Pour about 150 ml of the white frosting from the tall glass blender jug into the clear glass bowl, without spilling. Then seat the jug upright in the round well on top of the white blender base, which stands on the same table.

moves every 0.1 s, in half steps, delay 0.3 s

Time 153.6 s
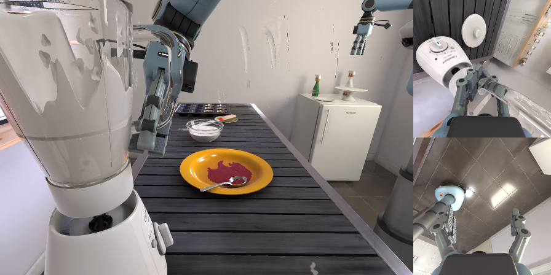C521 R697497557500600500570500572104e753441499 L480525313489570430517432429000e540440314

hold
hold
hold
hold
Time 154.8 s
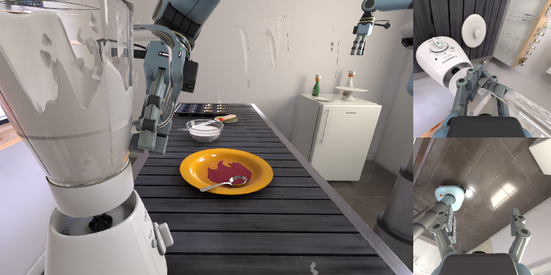C521 R697497557500600500570500572104e753441499 L480525313489570430517432429000e540440314

hold
hold
hold
hold
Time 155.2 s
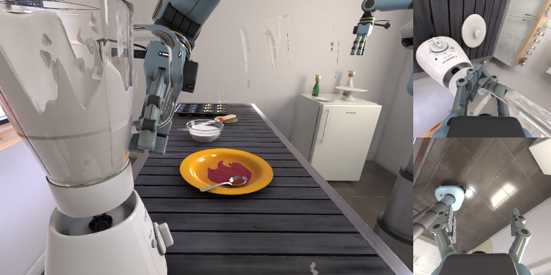C521 R697497557500600500570500572104e753441499 L480525313489570430517432429000e540440314

hold
L500494502496500506500
L500498504494500506500
L500500506494500506500
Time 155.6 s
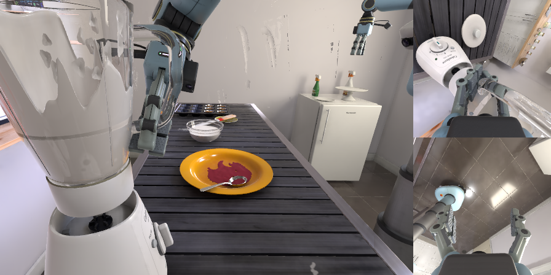C521 R697497557500600500570500572104e753441499 L480525313489570430517432429000e540440314

L500500506
L500502504495500508500
L502502502
L502502504498500506500
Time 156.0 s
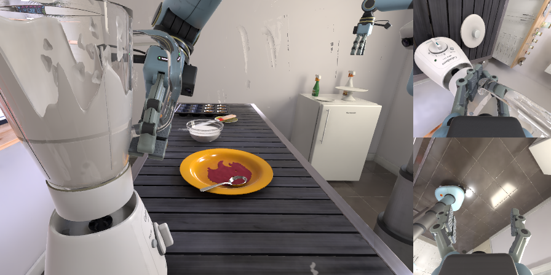C521 R697497557500600500570500572104e753441499 L480526314490568428516430431000e538439319

L502502504
L502502502
L502502502
L502502504
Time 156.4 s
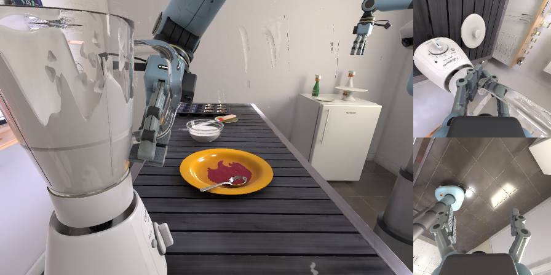C521 R698497557500600500570500572104e753441499 L480529314490568427516429432000e537439321

L500500504
L502500504
L502502502
L502504502
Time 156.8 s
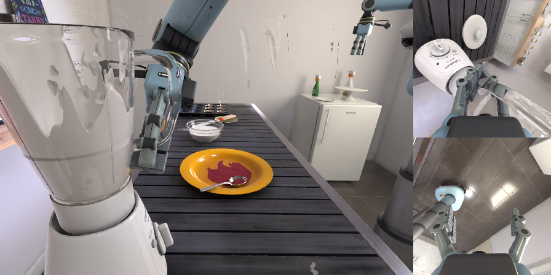C521 R698497557500600500570500572104e753441499 L480532314490568427516429432000e536440323

L502502502
L502500504
L502502504
L502502502
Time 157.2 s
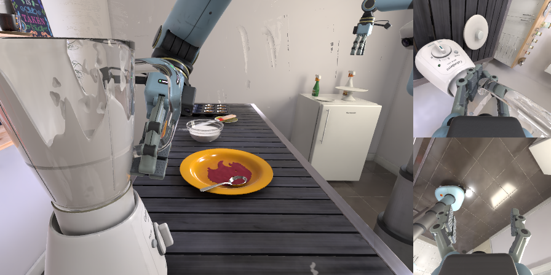C521 R697497557500600500570500572104e753441499 L480534313490568427516429432000e535441325

L502502502
L502502504
L502502504
L502502504
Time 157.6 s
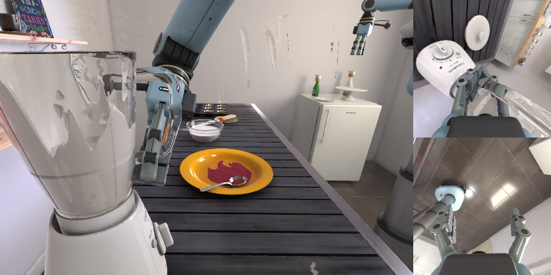C521 R697497557500600500570500572104e753441499 L480536313490568427516429432000e535442326

L502502502
L502502502
L502502502
hold
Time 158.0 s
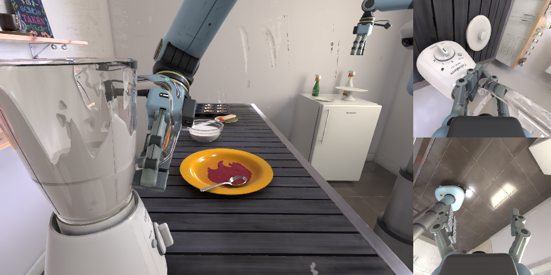C521 R698497557500600500570500572104e753441499 L480539314489567427517429432000e534443328

L502492502500500504500
hold
hold
hold
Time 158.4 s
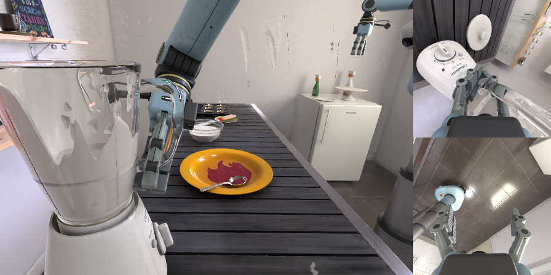C521 R698497557500600500570500572104e753441499 L480539314488567427517429432000e534443328

hold
hold
L500498498500500496536
hold
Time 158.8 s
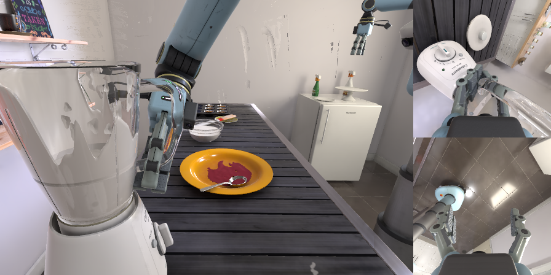C521 R698497557500600500570500572104e753441499 L480539314488567427517429432000e534443328

hold
hold
hold
hold
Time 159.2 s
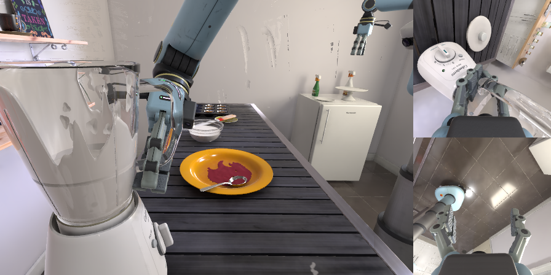C521 R698497557500600500570500572104e753441499 L480539314490567427515428432000e534443329

hold
hold
hold
hold
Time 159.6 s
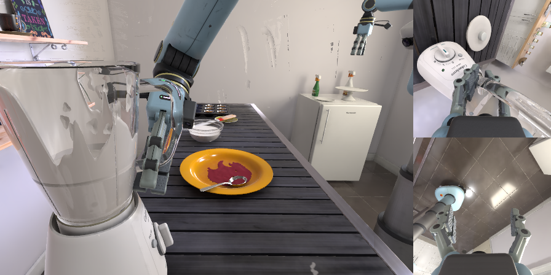C521 R698497557500600500570500572104e752441499 L480539314490567427516428432028e534443329

hold
hold
L502496504
L503488514
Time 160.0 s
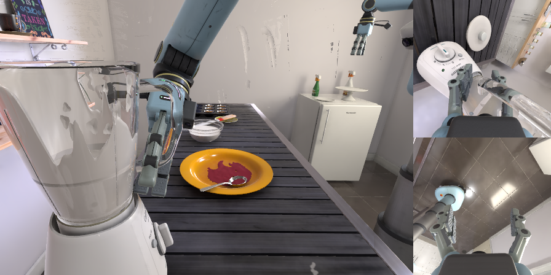C521 R698497557500600500570500572104e752441499 L480539314490567427516428432042e534443329

L504476526
L505464536
L509456547
L508448555
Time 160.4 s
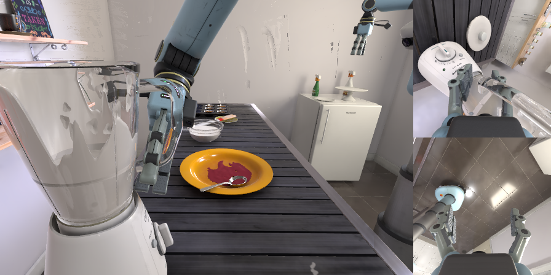C521 R698497557500600500570500572104e753441499 L480538315489567427516428432042e534442329

L508450555
L509452549
L507462541
L504472528
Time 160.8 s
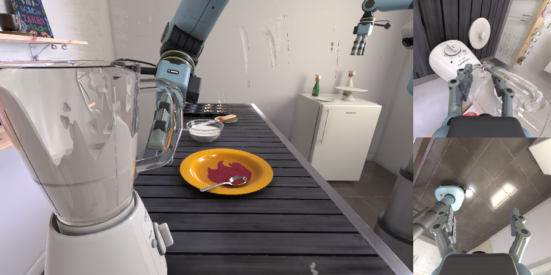C521 R698497557500600500570500572104e752441499 L481529325489567427516429432042e535436334

L503484516
L502492506
hold
hold
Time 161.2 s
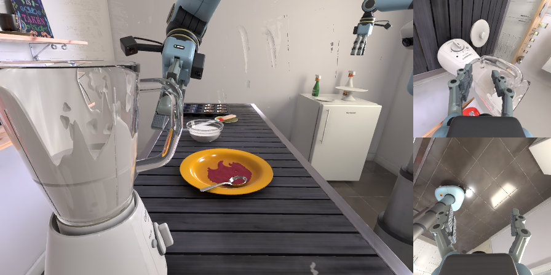C521 R698497557500600500570500572104e752441499 L483520334489567427516428432042e536429340

hold
hold
hold
L498502498
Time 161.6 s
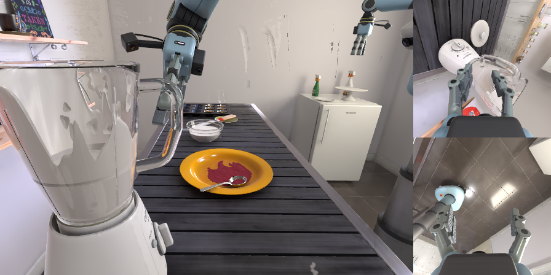C521 R698497557500600500570500572104e753441499 L483520335490567427516428432042e536429340

hold
hold
hold
L503498512504500500500
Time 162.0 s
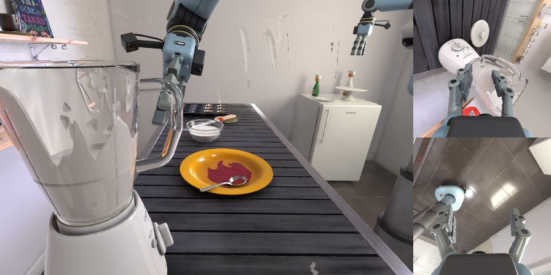C521 R698497557500600500570500572104e753441499 L483520335490567427516428432042e536429341

L504498526508500499500
L507496545512500499500
L510496557516500497500
L511496565520500497500
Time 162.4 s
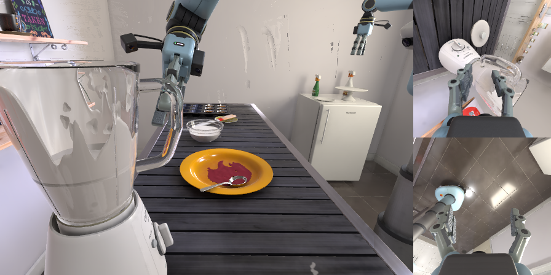C521 R698497557500600500570500572104e753441499 L483520336490569428516430431042e537428342

L511496563520498497500
L509496549516498497500
L506498532510500497500
L503500516506500498500
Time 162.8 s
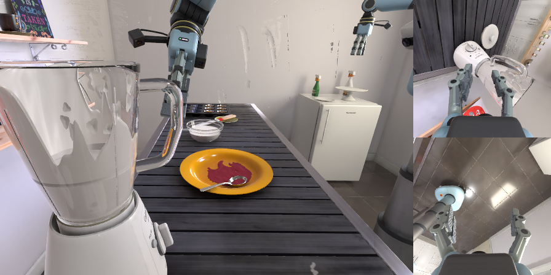C521 R698497557500600500570500572104e752441499 L485519349491577437515438423042e538424348

hold
hold
hold
hold
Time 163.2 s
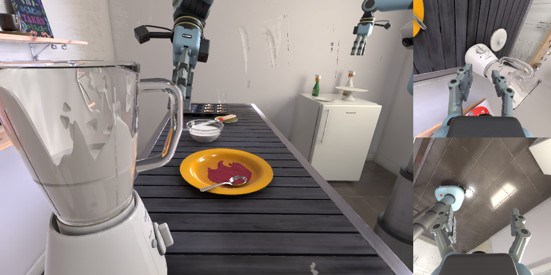C521 R698497557500600500570500572104e752441499 L486519355492581442514443419042e539422350

hold
hold
hold
hold
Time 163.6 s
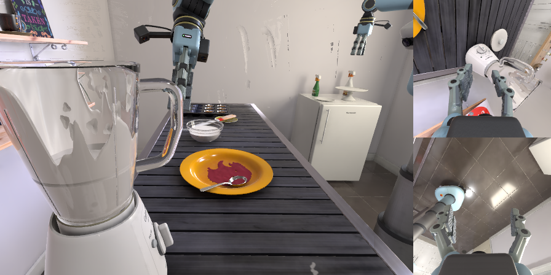C521 R698497557500600500570500572104e753441499 L486519355492581442514443419042e539423350

hold
hold
hold
hold
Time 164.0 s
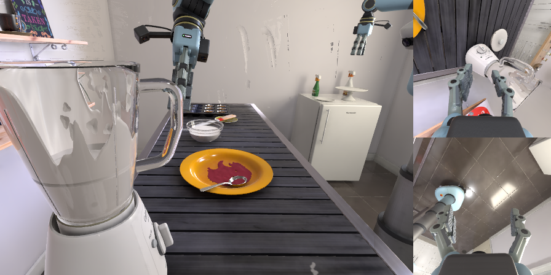C521 R698497557500600500570500572104e753441499 L486519355492581442514443419042e539423350

hold
hold
hold
hold
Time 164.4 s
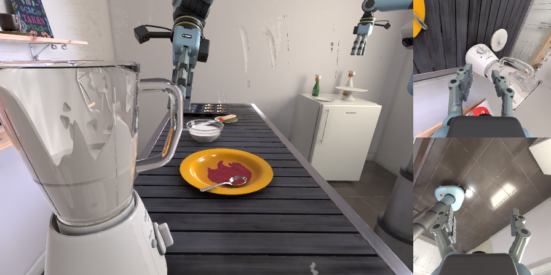C521 R698497557500600500570500572104e753441499 L486519355492581442514443419042e539423350

hold
hold
hold
hold
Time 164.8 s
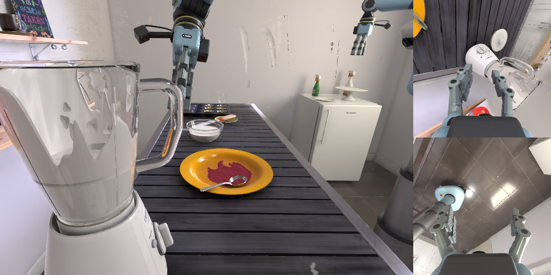C521 R698497557500600500570500572104e753441499 L486519355492581442514443419042e539423350

done
